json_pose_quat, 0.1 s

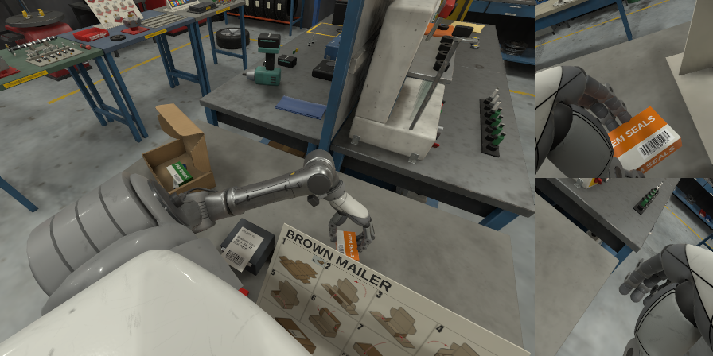R 550 -319 306, 0 0 -100, 93 38 0, 79, tips 11 3 134, 25 98 135, 6 99 135, -11 100 131. L 483 147 100, -22 -19 -96, -49 87 -6, 51, tips 13 -16 134, 25 -85 135, 6 -81 136, -11 -78 131. Base. Head 48 47. Camera 108 58 701, 46 51 -73, 74 -67 0
{"right": {"position": [0.550, -0.319, 0.306], "rotation": [0.001, -0.557, -0.830, -0.001], "gripper": 0.079, "thumb": [0.011, 0.003, 0.134], "index": [0.025, 0.098, 0.135], "middle": [0.006, 0.099, 0.135], "ring": [-0.011, 0.100, 0.131]}, "left": {"position": [0.483, 0.147, 0.100], "rotation": [0.131, 0.247, -0.958, 0.068], "gripper": 0.051, "thumb": [0.013, -0.016, 0.134], "index": [0.025, -0.085, 0.135], "middle": [0.006, -0.081, 0.136], "ring": [-0.011, -0.078, 0.131]}, "base": [0.000, 0.000, 0.000], "head": [0.836, 0.819]}

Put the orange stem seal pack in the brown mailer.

{"right": {"position": [0.551, -0.319, 0.305], "ring": [-0.011, 0.099, 0.131]}, "left": {"position": [0.482, 0.171, 0.133], "rotation": [0.134, 0.264, -0.953, 0.072], "gripper": 0.035, "thumb": [0.014, -0.045, 0.127], "index": [0.024, -0.069, 0.132], "middle": [0.006, -0.070, 0.133], "ring": [-0.011, -0.075, 0.130]}, "head": [0.833, 0.819]}
